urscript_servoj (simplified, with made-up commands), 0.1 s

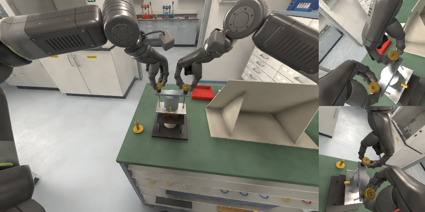R joints 108 18 -75 82 102 -74 -2, 490 51 237, 0 -1 -100, 36 93 -1, 21, tips 16 29 125, 23 64 125, 6 65 125, -10 42 57, -22 42 51. L joints 135 47 -104 110 94 -70 48, 472 150 237, 0 0 -100, -96 29 0, 20, tips 14 -29 124, 24 -65 125, 6 -64 125, -10 -42 56, -22 -41 51. Torso joints 246. Base. Head 18 37. Camera 116 27 463, 71 24 -66, 30 -95 -2
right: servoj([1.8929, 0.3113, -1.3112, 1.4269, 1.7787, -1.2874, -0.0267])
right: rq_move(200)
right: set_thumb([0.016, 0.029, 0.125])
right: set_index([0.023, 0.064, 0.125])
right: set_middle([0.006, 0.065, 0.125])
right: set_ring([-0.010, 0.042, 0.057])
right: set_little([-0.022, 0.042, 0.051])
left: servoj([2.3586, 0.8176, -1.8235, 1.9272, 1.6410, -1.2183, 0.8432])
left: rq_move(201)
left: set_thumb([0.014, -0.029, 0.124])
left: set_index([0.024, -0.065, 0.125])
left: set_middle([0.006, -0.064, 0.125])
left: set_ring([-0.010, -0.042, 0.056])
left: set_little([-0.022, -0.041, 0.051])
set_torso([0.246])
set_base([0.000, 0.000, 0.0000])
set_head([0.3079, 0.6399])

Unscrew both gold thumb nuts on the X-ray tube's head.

right: servoj([1.8233, 0.1797, -1.2002, 1.1269, 1.9854, -1.5204, -0.6881])
right: rq_move(239)
right: set_thumb([0.016, 0.046, 0.120])
right: set_index([0.022, 0.057, 0.123])
right: set_middle([0.006, 0.058, 0.123])
right: set_ring([-0.010, 0.043, 0.056])
right: set_little([-0.021, 0.041, 0.052])
left: servoj([2.4454, 0.6526, -1.9183, 1.9215, 1.5641, -1.4359, 1.4513])
left: rq_move(241)
left: set_thumb([0.017, -0.046, 0.119])
left: set_index([0.023, -0.058, 0.123])
left: set_middle([0.006, -0.058, 0.122])
left: set_little([-0.021, -0.042, 0.051])
set_base([0.000, 0.000, 0.0001])
